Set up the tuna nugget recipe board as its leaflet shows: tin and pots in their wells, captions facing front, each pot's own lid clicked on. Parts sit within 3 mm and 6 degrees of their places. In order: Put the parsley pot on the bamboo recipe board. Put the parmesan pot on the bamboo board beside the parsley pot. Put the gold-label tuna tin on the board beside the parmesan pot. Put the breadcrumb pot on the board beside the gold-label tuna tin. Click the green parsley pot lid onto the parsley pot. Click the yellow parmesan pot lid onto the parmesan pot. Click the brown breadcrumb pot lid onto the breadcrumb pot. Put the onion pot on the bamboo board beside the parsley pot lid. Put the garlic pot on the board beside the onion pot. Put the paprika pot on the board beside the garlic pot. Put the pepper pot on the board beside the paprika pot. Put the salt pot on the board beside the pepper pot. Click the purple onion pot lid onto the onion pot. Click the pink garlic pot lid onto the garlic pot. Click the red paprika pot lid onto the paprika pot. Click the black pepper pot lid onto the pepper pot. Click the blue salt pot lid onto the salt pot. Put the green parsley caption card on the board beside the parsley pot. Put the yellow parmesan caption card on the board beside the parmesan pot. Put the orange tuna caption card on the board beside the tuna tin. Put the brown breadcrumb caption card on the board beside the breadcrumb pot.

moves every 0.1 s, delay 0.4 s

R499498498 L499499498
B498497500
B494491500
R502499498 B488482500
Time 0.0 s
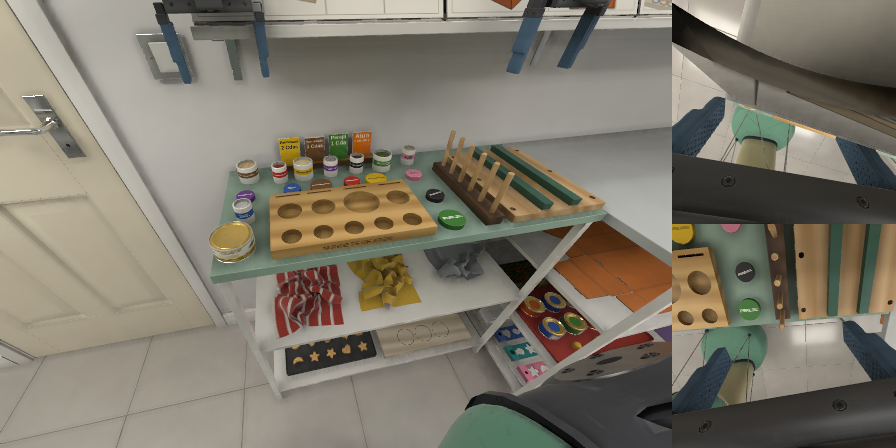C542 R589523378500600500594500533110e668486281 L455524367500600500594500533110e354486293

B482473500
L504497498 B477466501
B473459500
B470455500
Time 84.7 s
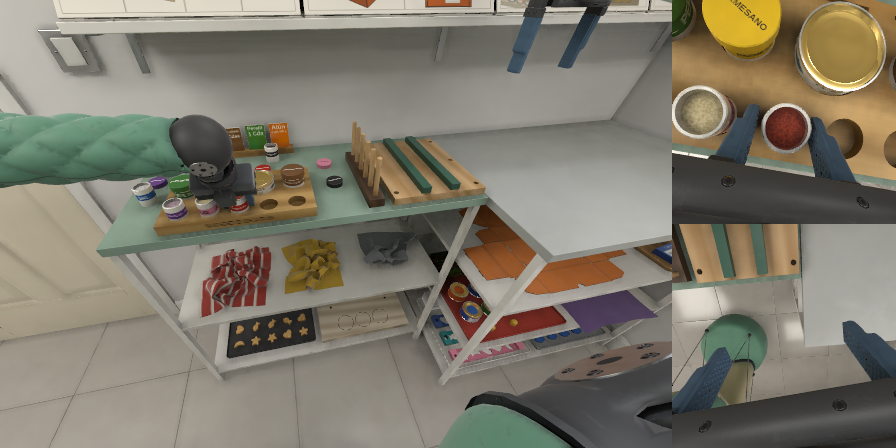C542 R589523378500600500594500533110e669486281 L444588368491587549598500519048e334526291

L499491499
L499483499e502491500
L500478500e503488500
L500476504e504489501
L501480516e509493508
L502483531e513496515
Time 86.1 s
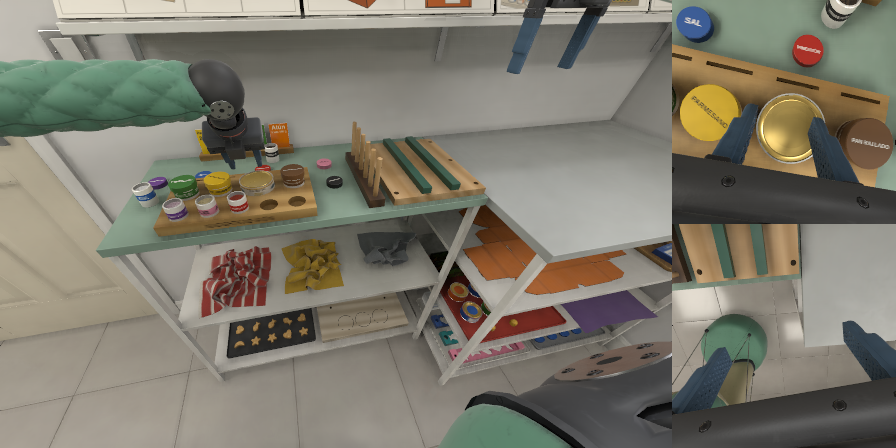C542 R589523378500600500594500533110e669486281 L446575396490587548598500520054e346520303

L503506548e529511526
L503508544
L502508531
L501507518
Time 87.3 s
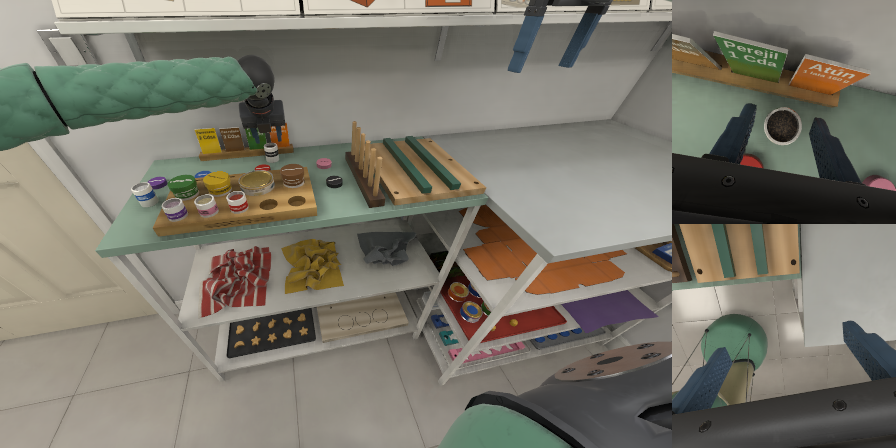C542 R589523377500600500594500533110e669486281 L449581437490587549598500520054e365527320

L501516499
L500516499e504511505
L499513499e505507505
L500509499
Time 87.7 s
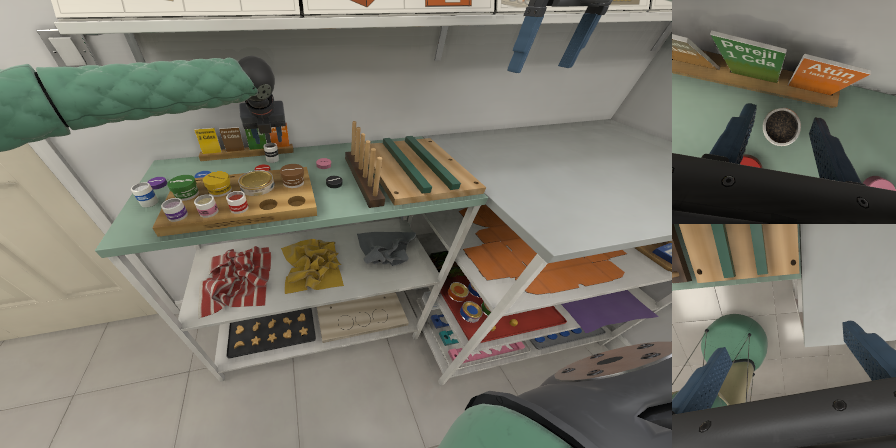C542 R589523378500600500594500533110e669486281 L449582438490587549598500520054e365528321

L500504498
hold
hold
L499498499501499500476
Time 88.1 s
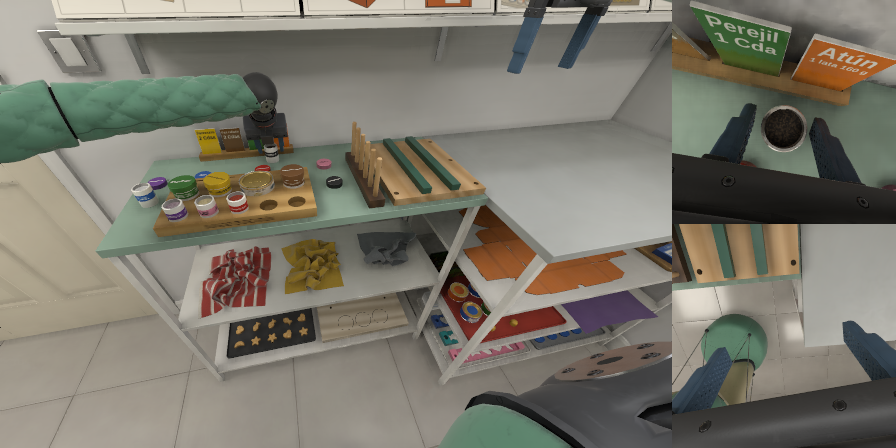C542 R589523378500600500594500533110e669486281 L449590438490587549598500520054e365531321

hold
L500498499500500500500
hold
hold
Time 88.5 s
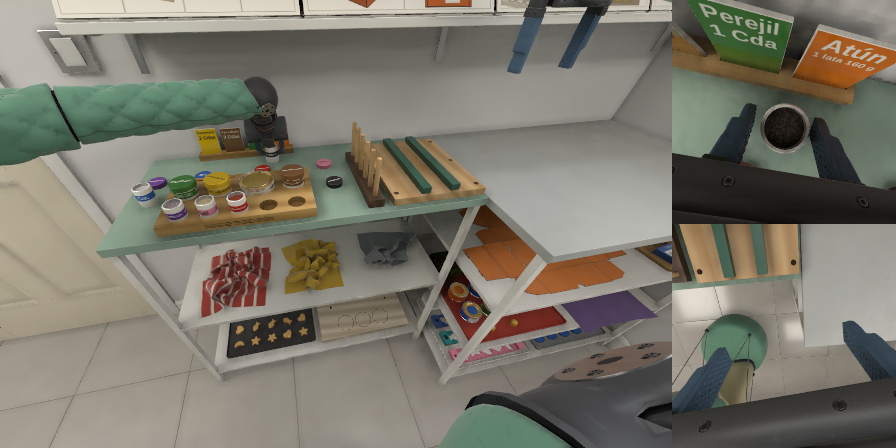C542 R589523378500600500594500533110e669486281 L449591438490587549598500520054e365532321

hold
hold
hold
L499492496
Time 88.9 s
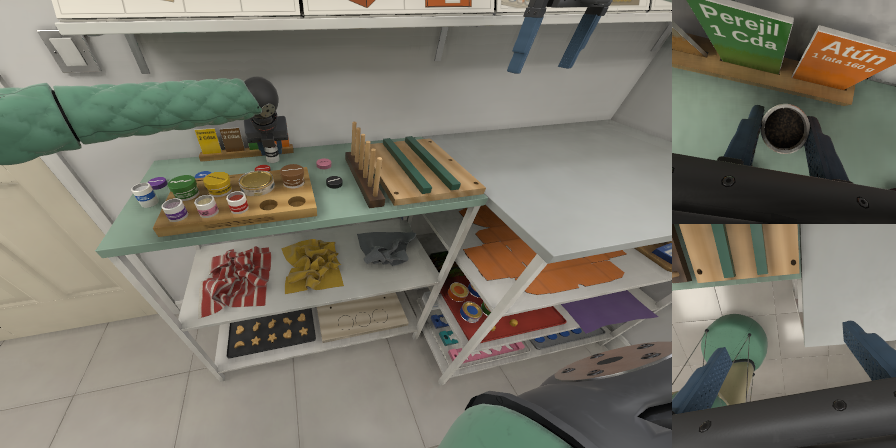C542 R589523378500600500594500533110e669486281 L449591438490586549598500520039e365532321

L500485491
L502479479
L503476467
L504475457e488486488
L506478451e487484486
L506481448e487487486
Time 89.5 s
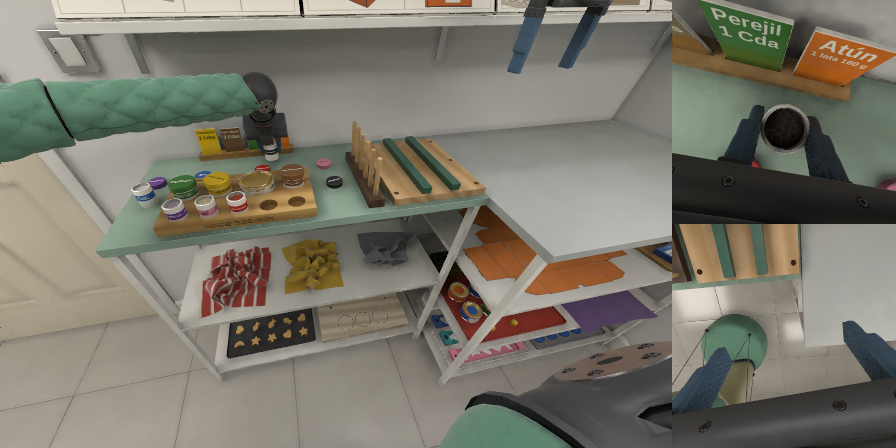C542 R589523377500600500594500533110e669486280 L450586433490586549598500520039e363529319

L507485448e488490487
L508488446e488491487
L508492446e489493488
L509497445e491496490
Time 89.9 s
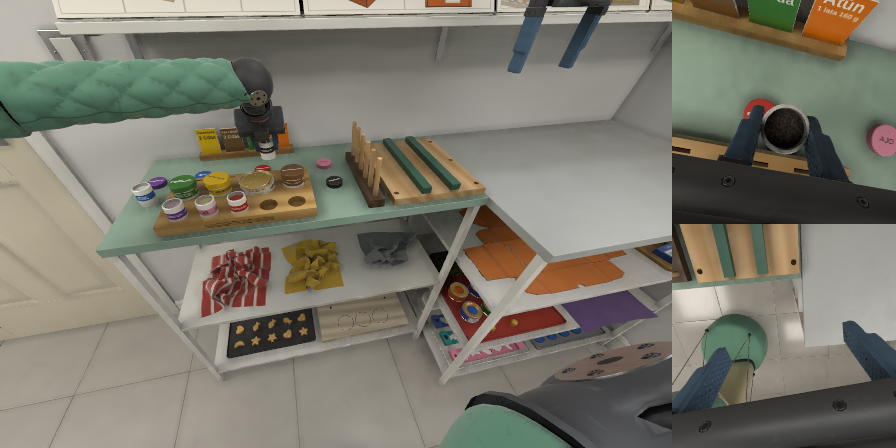C542 R589523378500600500594500533110e669486281 L452577416490586550598500520039e357523314

L509503446e492499492
L509511450e495503496
L508517457e497505499
L506518471e500509503
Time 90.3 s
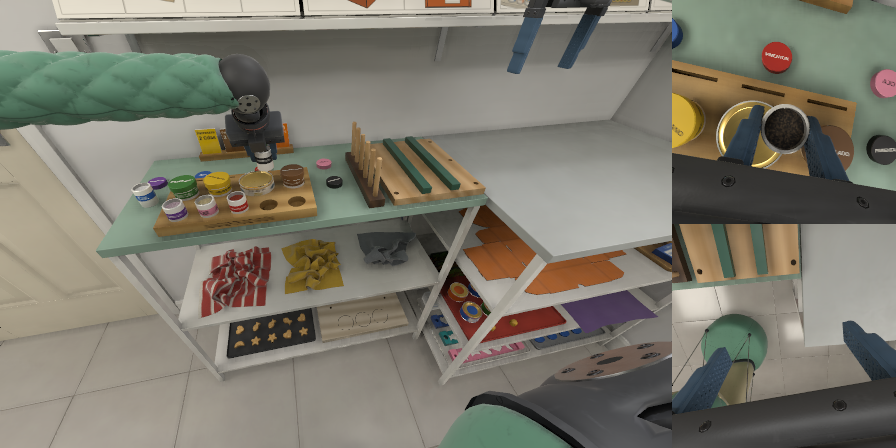C542 R589523378500600500594500533110e669486281 L456574390490586550598500520039e349517305

L503514485
L501508494
hold
hold
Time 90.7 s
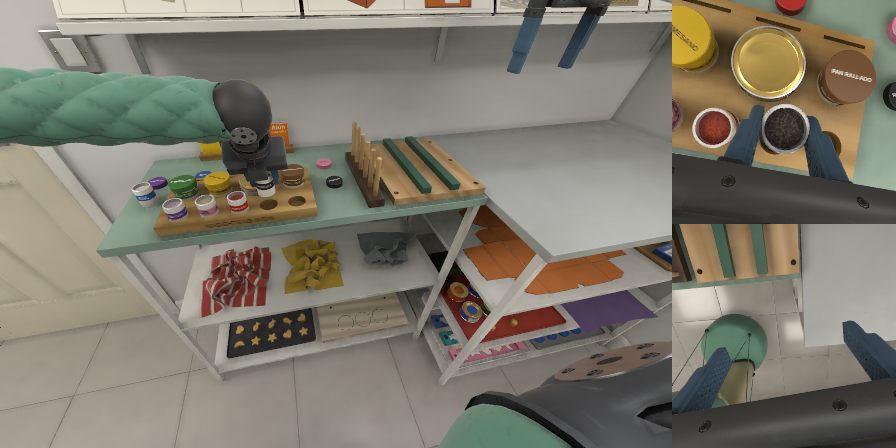C542 R589523378500600500594500533110e669486281 L460580373490586550598500520039e347518304

hold
L499502499
L499506499
L499508499
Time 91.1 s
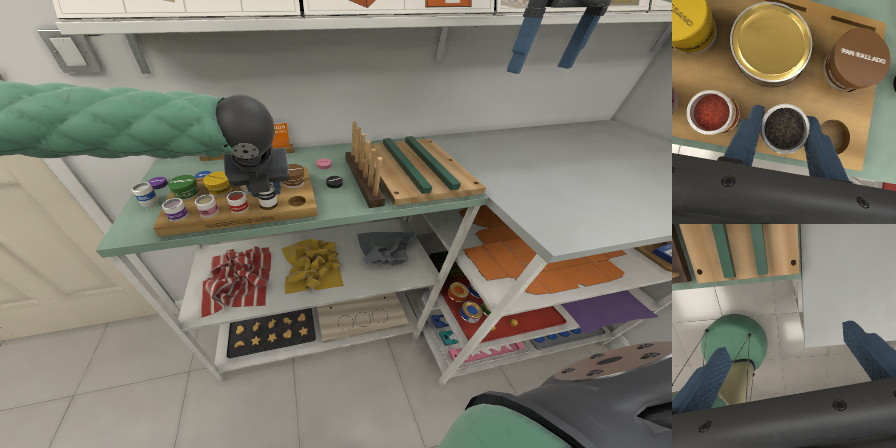C542 R589523378500600500594500533110e669486281 L460582371490586549598500520039e347520304

L499509499
L499507499
L499504498
L500502498
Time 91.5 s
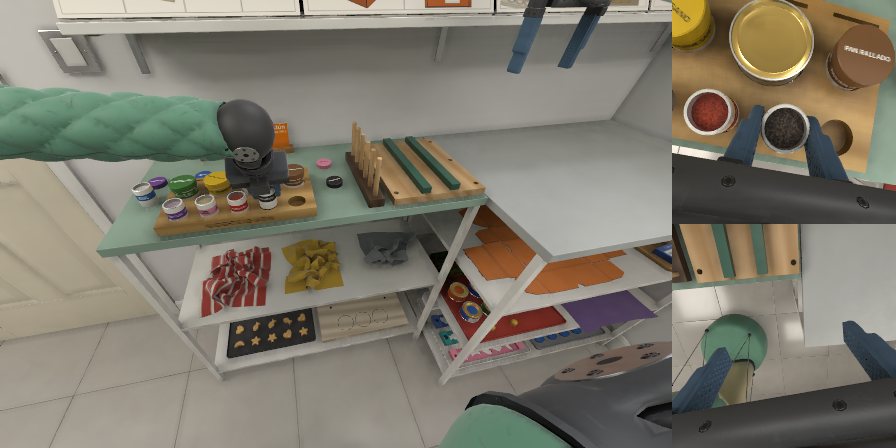C542 R589523378500600500594500533110e669486281 L460585371490586549598500520039e347521304

L500500499500500500510
L499499499500500500509
hold
hold
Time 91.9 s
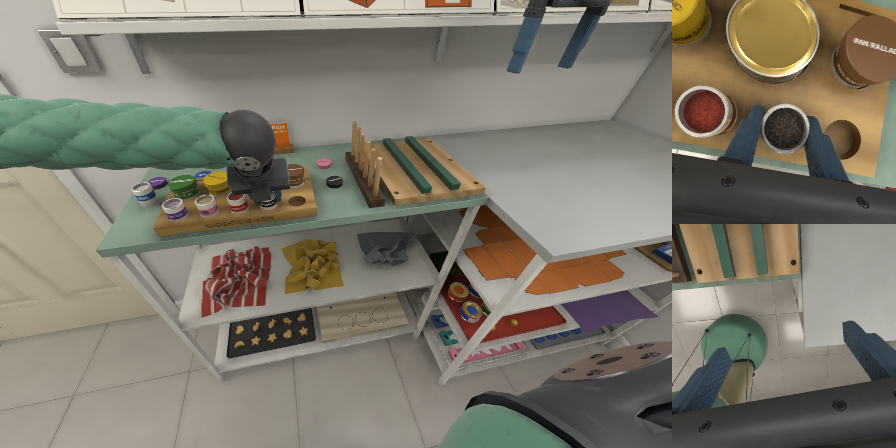C542 R589523378500600500594500533110e669486281 L460588371490586549598500520039e347523305

hold
hold
L500491499
L500482499
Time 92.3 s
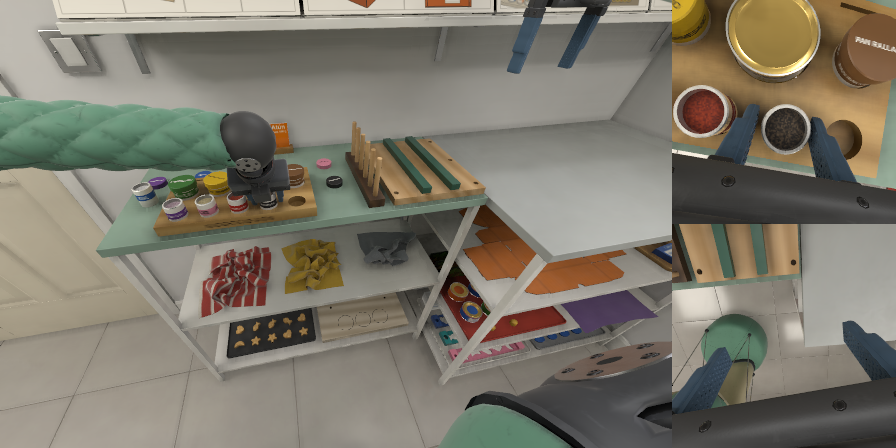C542 R589523378500600500594500533110e669486281 L460588371490587549598500520048e347523305

L499476499e502487498
L495473499499500500500e500485495
L484476500497500500500
L471480503496500499500
L457486504494500498500
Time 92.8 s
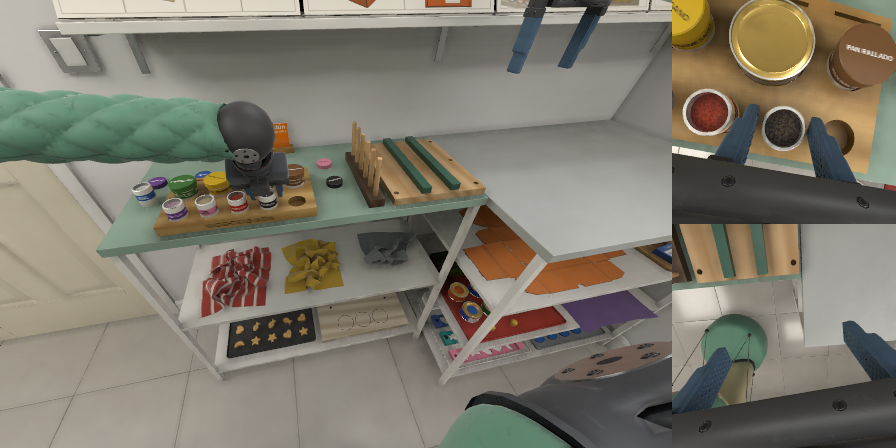C542 R589523378500600500594500533110e669486281 L460582371490586549598500520048e347520304

L450490504492500498500e476506472
L446493505490500498500e476506471
L447495505489500498506
L447497505488500498500
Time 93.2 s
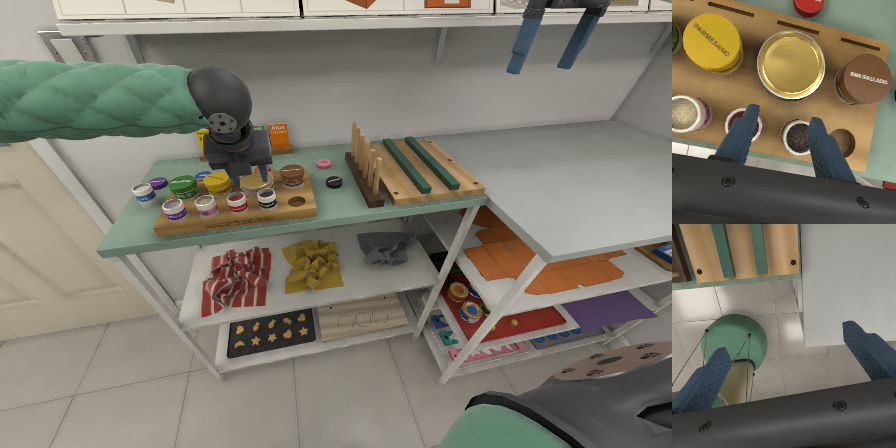C542 R589523378500600500594500533110e668486281 L448574373491590544598500520048e339518295

L446499504488500498500
L446502504489500498500e487510483
L446504504489500498500e490508486
L446505504489500498500e492509489
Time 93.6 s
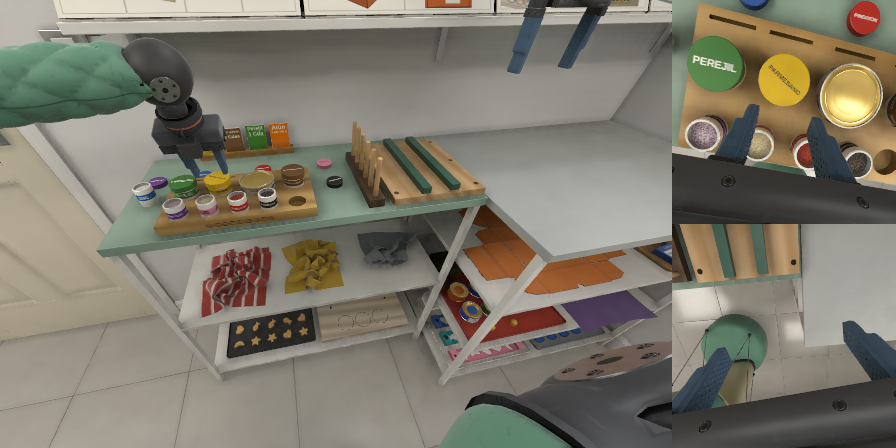C542 R589523378500600500594500533110e669486281 L425572376494596528598500520054e329521282

L448507505490500498500e493509491
L451511505492500499500
L458515504494500500500
L472516502496499500500
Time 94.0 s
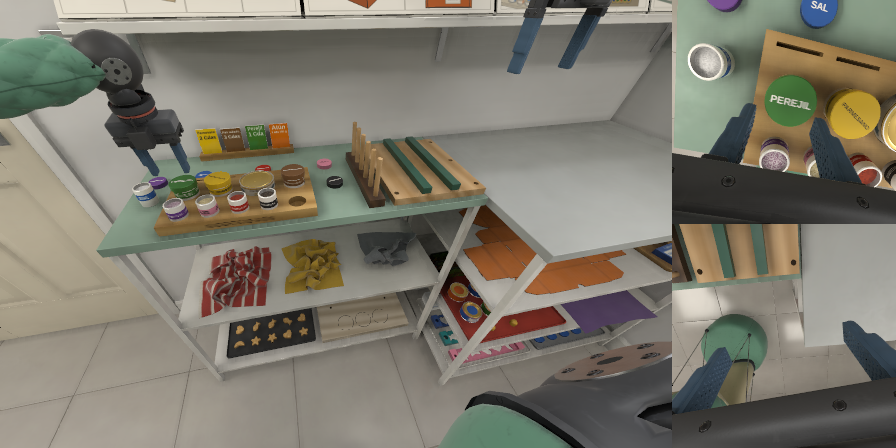C542 R589523378500600500594500533110e669486281 L401574378498599511598500519054e323525274

L486513500498500500500
L495506499499500500500
L499501499
hold
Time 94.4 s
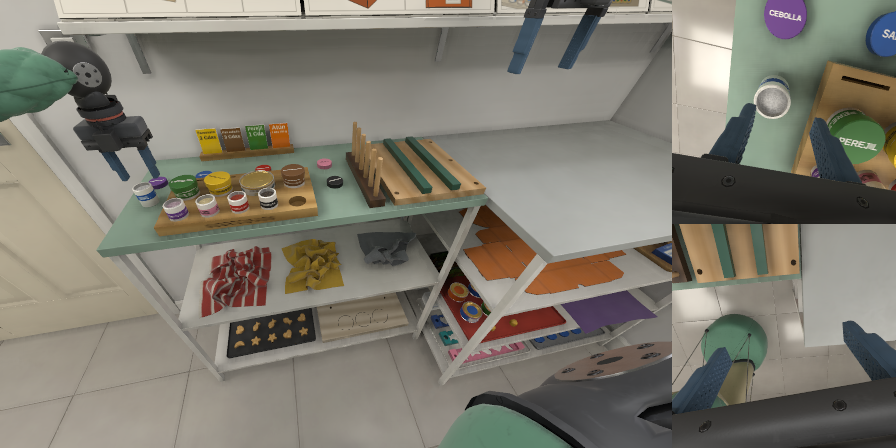C542 R589523378500600500594500533110e670486281 L384580380500600501598500520054e321529270

hold
L499505499
L499512499
L499517499
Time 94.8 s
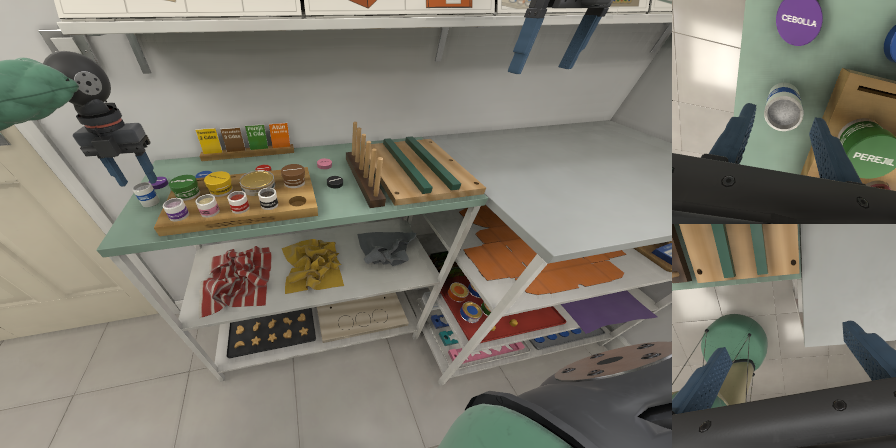C542 R589523378500600500594500533110e669487281 L382582381500600500598501520054e320530270

L499517499
L500514499e501506504
L500509499e501503503
L500504498e501503503
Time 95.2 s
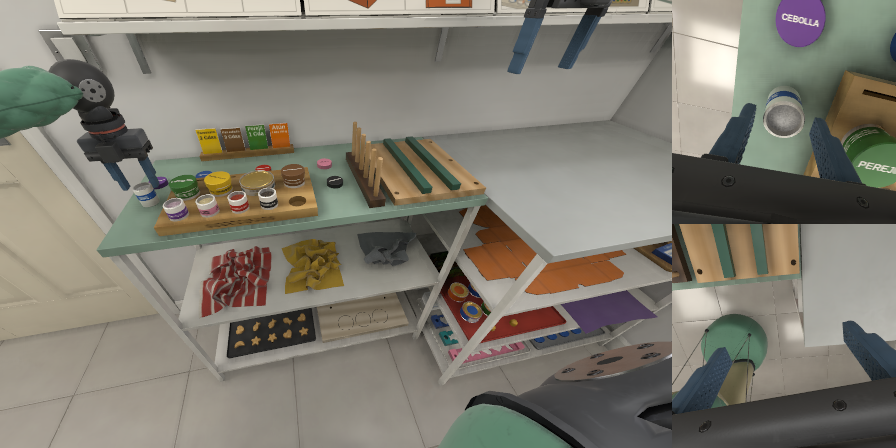C542 R589523378500600500594500533110e669486281 L382587381499600500598501520054e320533271

Le501503503
L499499499
L499499499501500499476
hold
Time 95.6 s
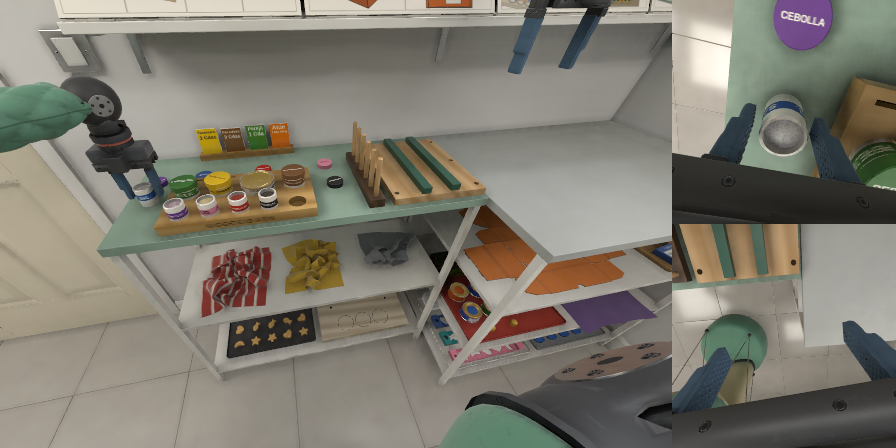C542 R589523378500600500594500533110e669486281 L382592381499600500598501520054e320534271

L499499499500500500500
hold
hold
hold
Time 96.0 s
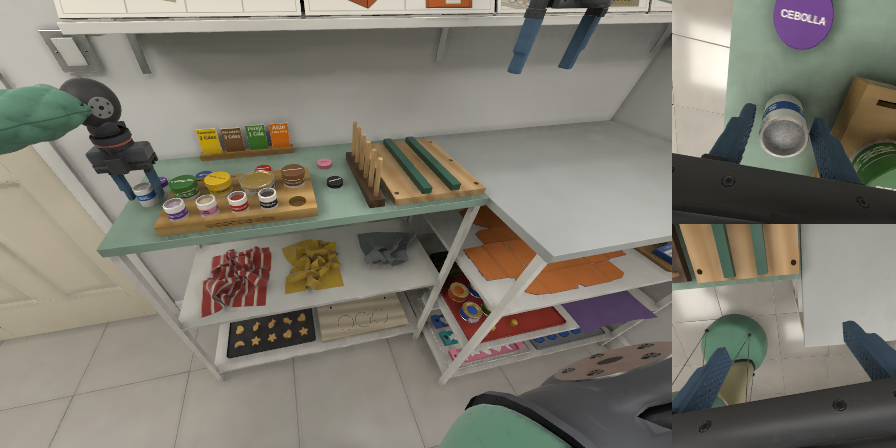C542 R589523378500600500594500533110e669486281 L382592381500600501598500520044e320535270

L500492499
L501483499
L507473498
L515465497e507485509
L526462498e511482515
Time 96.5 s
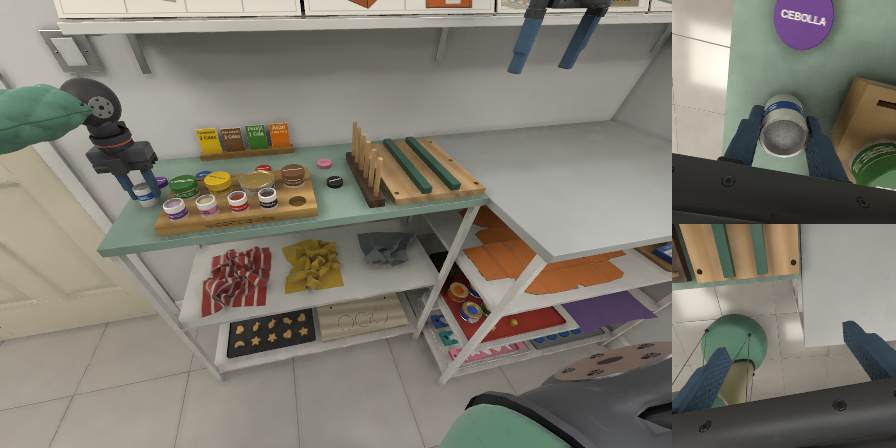C542 R589523378500600500594500533110e669486281 L382592381500600500598500520039e320534270

L534465498e514484520
L540471499e516485523
L544476498e518486525
L546481498e519489526
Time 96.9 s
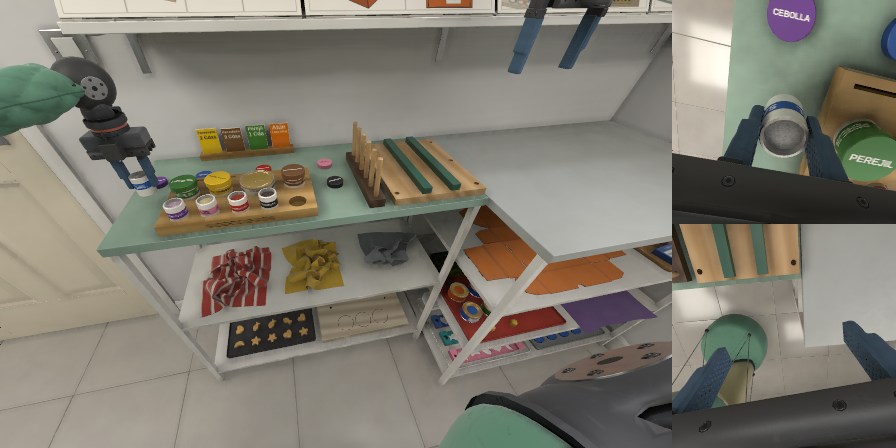C542 R589523378500600500594500533110e670487281 L387580380500600501598500520039e322528273

L548485498e521490528
L548489498e522492529
L549492498e523493529
L551495497e525494530
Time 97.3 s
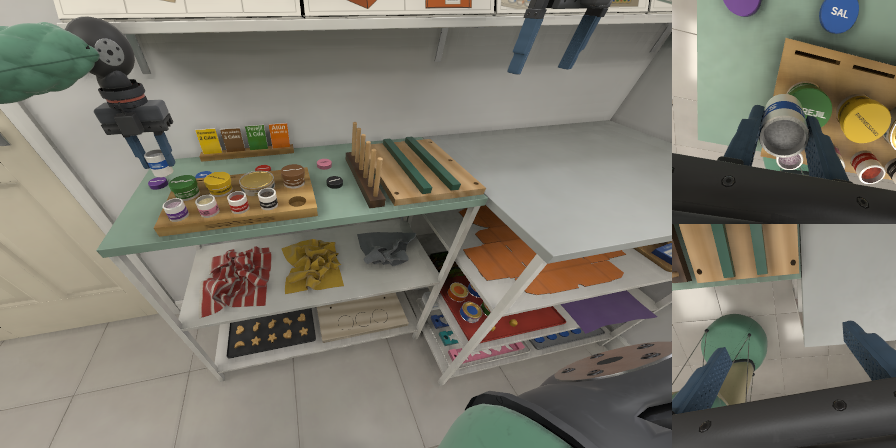C542 R589523378500600500594500533110e669486281 L406568380500600500598500520039e329521282

L550498496e526495530
L549501496e526497529
L550504495e527499529
L549508493e528502529
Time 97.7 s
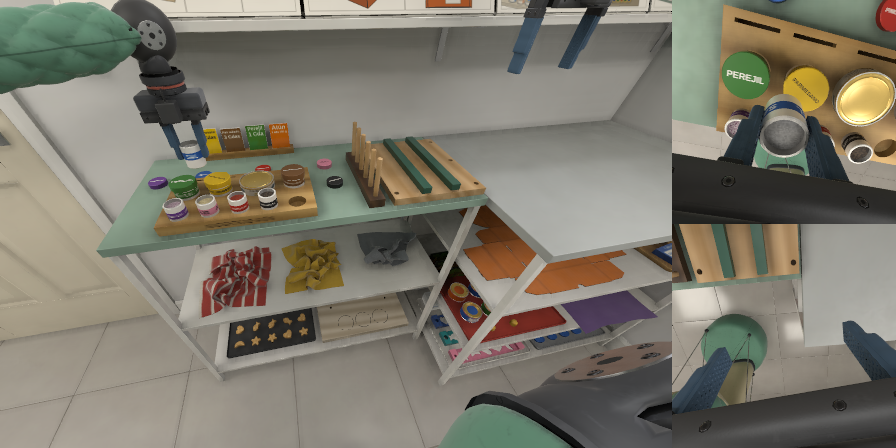C542 R589523378500600500594500533110e669486281 L427564380500600500598500520039e339516293

L547511492e528501527
L546514491
L544518491
L537523491
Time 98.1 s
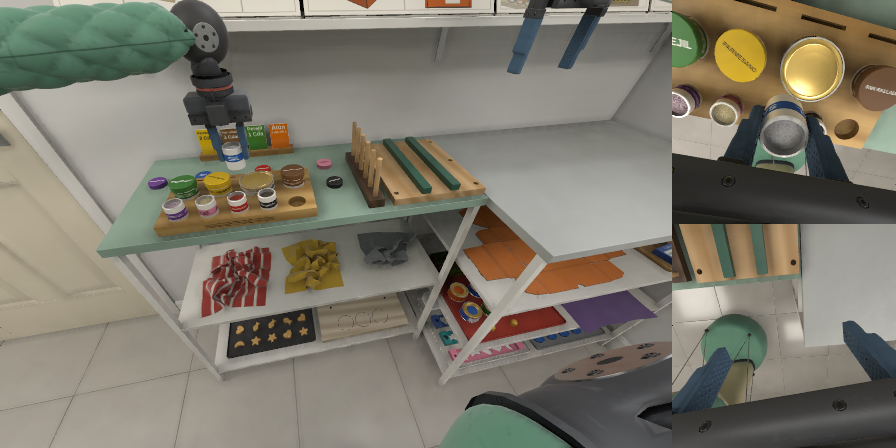C542 R589523378500600500594500533110e669486281 L450566378500600500598500520039e349515304

L528525492
L517523493
L506515497
L501507498e504504504
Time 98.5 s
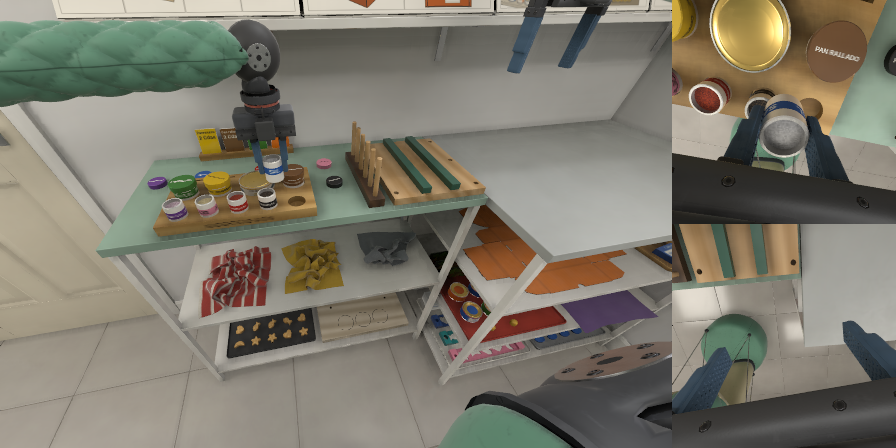C542 R589523378500600500594500533110e668486281 L470574374499600500598501520039e360516314

hold
hold
hold
L500502499
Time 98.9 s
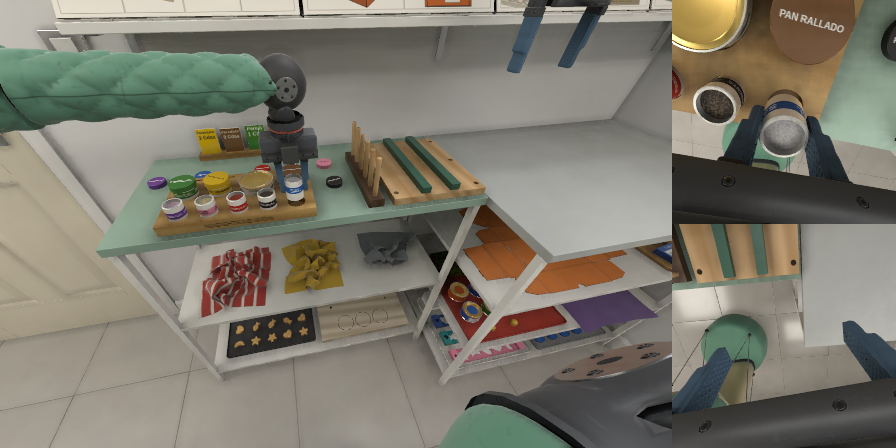C542 R589523378500600500594500533110e668486281 L476583373500600500598500520039e363519317

L500506500
L499509499
L499510499
L499507499
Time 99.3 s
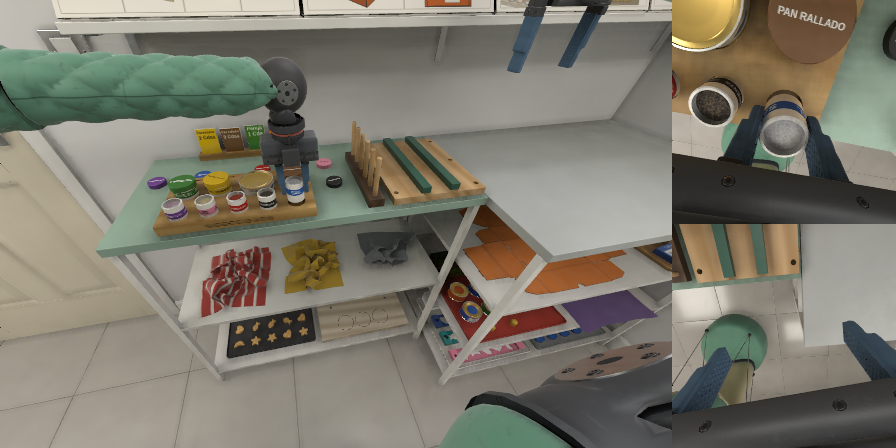C542 R589523378500600500594500533110e668486281 L476583373500600500598500520039e363519317

L500504499
L500502499
L500501499500500500510
L499499498500500500509
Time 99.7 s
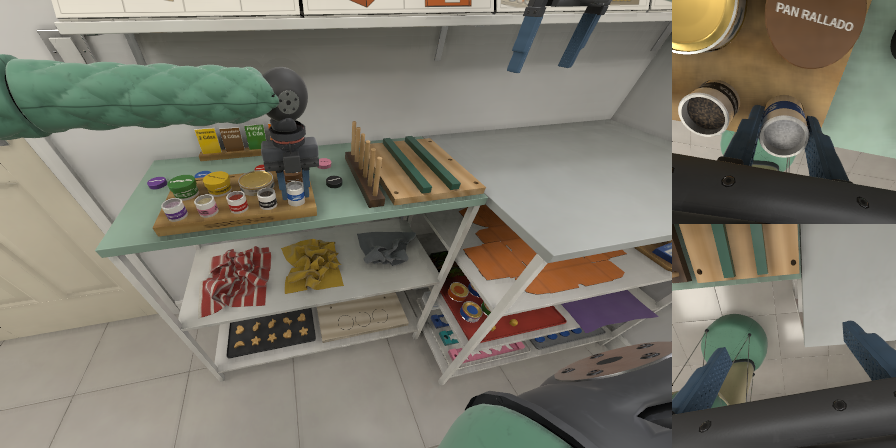C542 R589523378500600500594500533110e668486281 L476588373500600500598500520039e363522318

hold
hold
hold
hold
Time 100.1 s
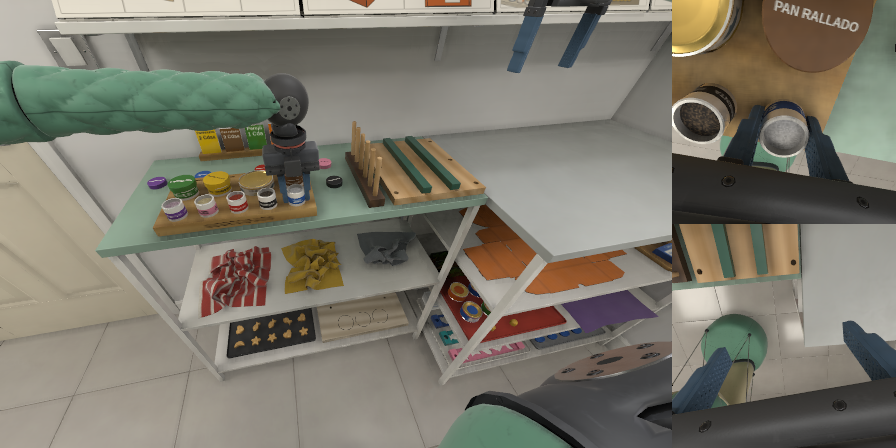C542 R589523378500600500594500533110e668486281 L476589373500600500598500520049e363523318

L500491499
L500482499
L499475499
L496472499e502488498
L486476501e496490494
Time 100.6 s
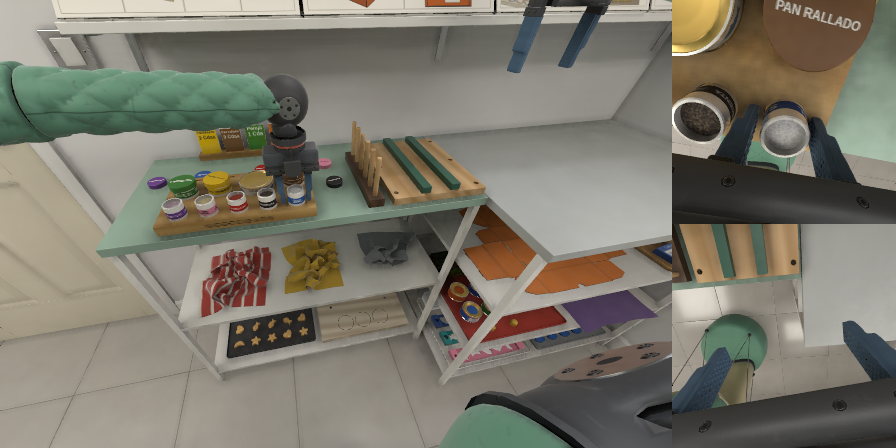C542 R589523378500600500594500533110e668486281 L476589373500600500598500520048e363522318

L473482504e487497489
L459488506e479503484
L450492508e474505480
L446495509e474507479
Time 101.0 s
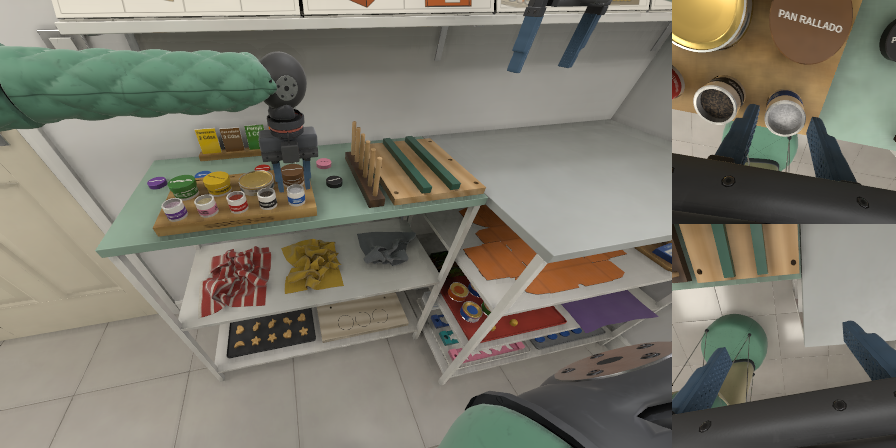C542 R589523378500600500594500533110e668486281 L475579373500600500598500520048e361517315

L446498510500500500506e475509479
L448500511e478510481
L448501512500500501512e480510482
L447503512e482510483
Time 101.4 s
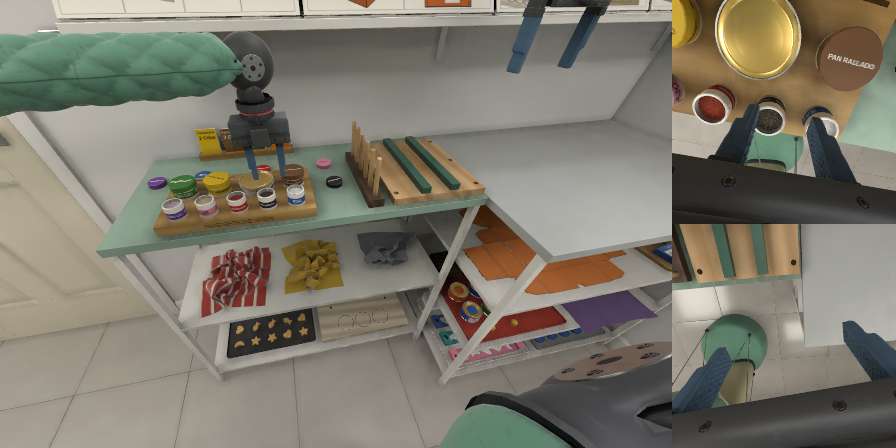C542 R589523378500600500594500533110e669486281 L456574377500600500598500520048e349518305

L447505512e483511484
L448507513e485512486
L447509514e487512487
L449510514e490512490
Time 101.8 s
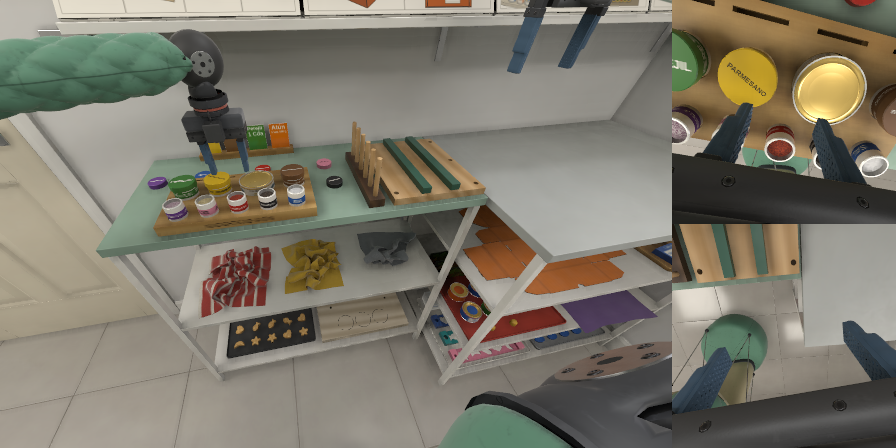C542 R589523378500600500594500533110e669486281 L433575382500600500598500519060e339521295

L449510515e491512491
L451511516e493512494
L451513516e495513497
L453515516e497512499
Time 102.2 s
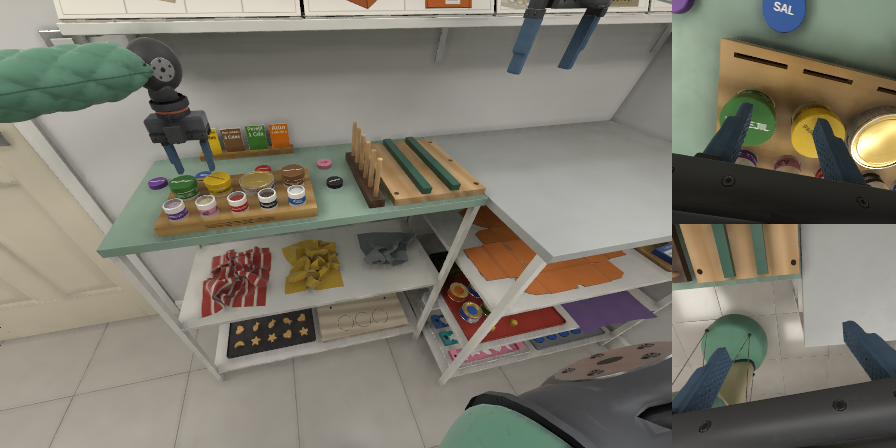C542 R589523378500600500594500533110e669486281 L410579389500600500598500519060e332526288

L459515515e499513502
L470511512e501510504
L482508507e502508505
L492504502e502505504
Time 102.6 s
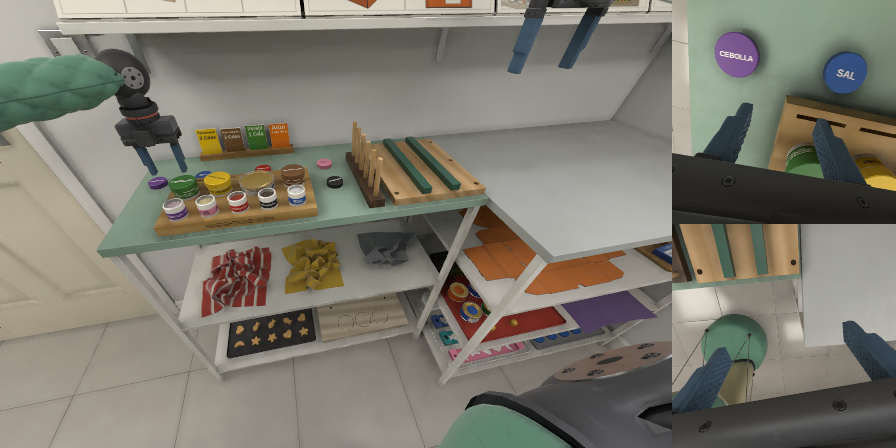C542 R589523378500600500594500533110e669487281 L388585397500600500598500519060e329531284

Le503502505
hold
hold
L499505499
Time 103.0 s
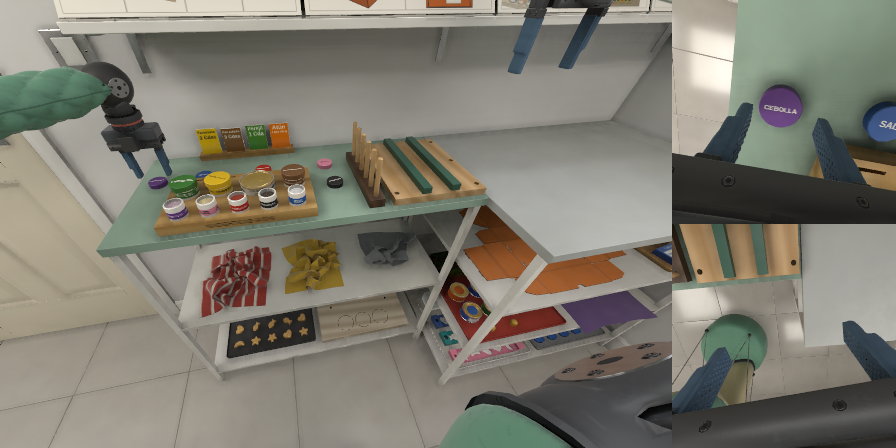C542 R589523378500600500594500533110e670487281 L377590401500600500598500519060e328533284

L499511499501500499500
L499512499
L500509499
L500507499
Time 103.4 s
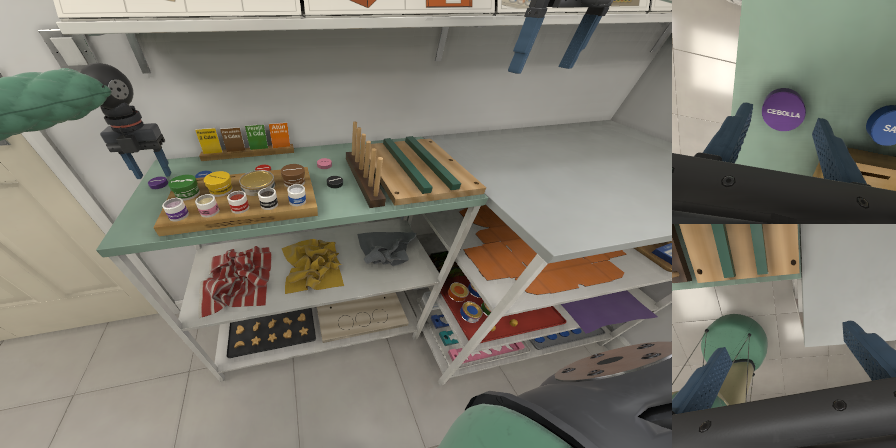C542 R589523378500600500594500533110e669486281 L377590402499600500598501520060e328533284

L500503499
hold
L500499499500500500476
hold
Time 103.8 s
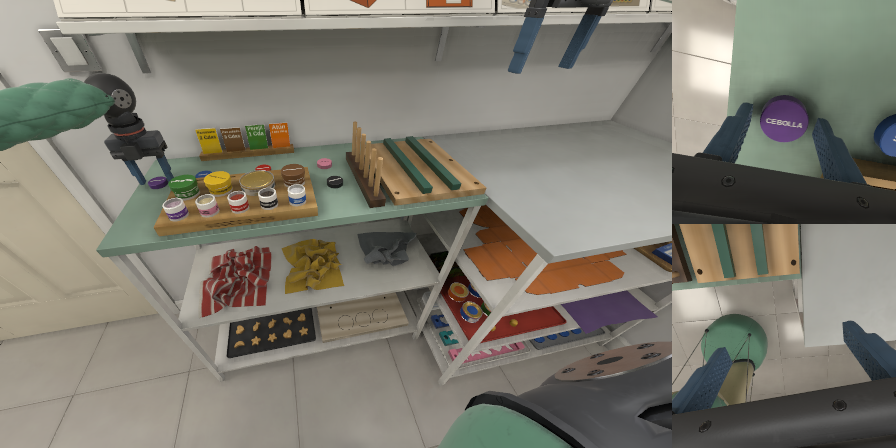C542 R589523378500600500594500533110e669486281 L377596402500600501598500520060e328536284

hold
hold
hold
hold
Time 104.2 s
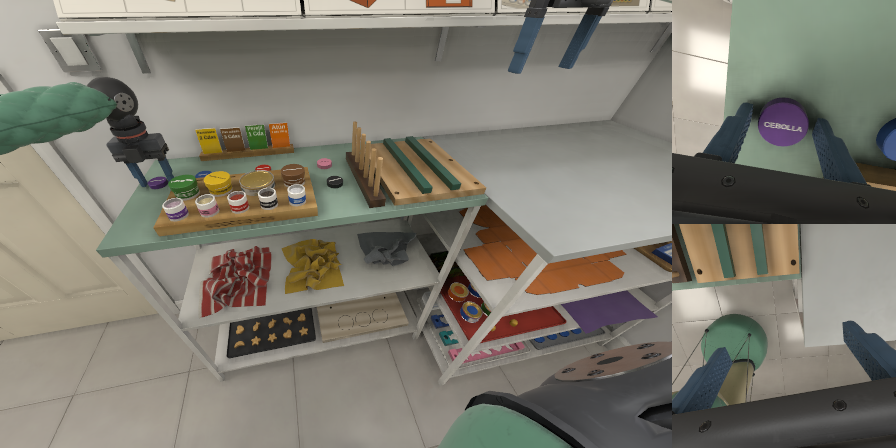C542 R589523378500600500594500533110e669486281 L377597402500600500598500520052e328536284

L500491497
L501484494
L507476484e499489496
L514472473e496486490
L520470465e494488487
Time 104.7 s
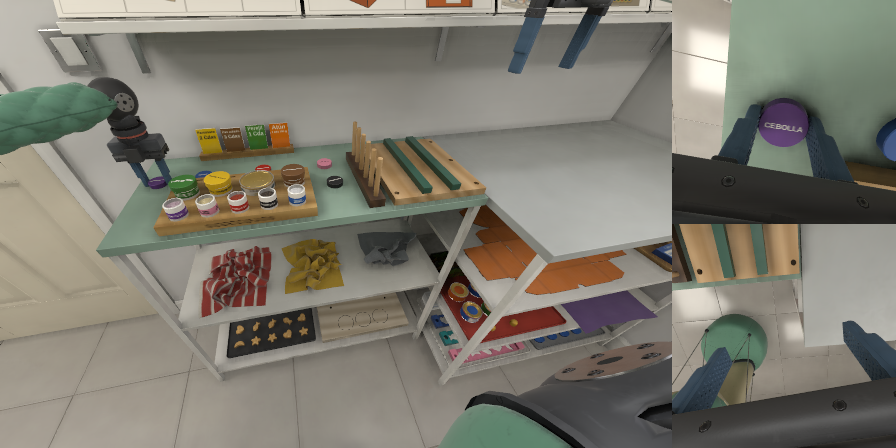C542 R589523378500600500594500533110e669486281 L377596401500600500598500520045e328536284

L525473461e494491487
L529478460e495491488
L531484461
L533488461
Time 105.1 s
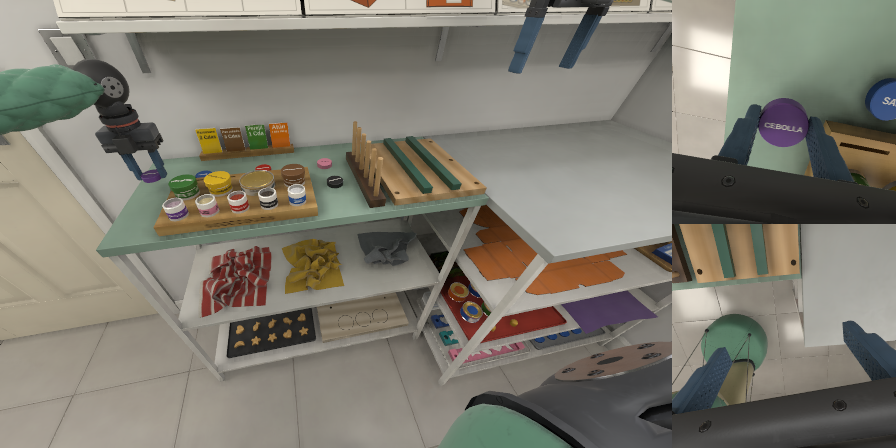C542 R589523378500600500594500533110e669486281 L381586393500600501598500520045e326531280

L535493462
L535498465e501496500
L533503469
L524505478
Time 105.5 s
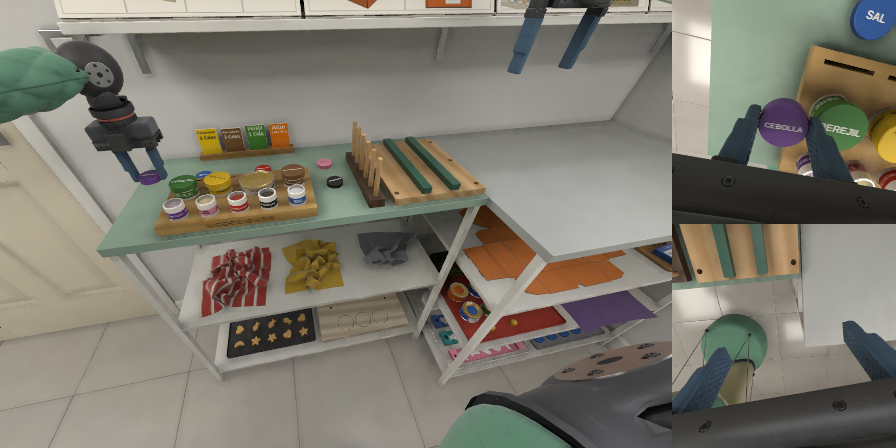C542 R589523378500600500594500533110e669486281 L396577374500600501598500519045e322526272

L515505486
L507503493
hold
hold
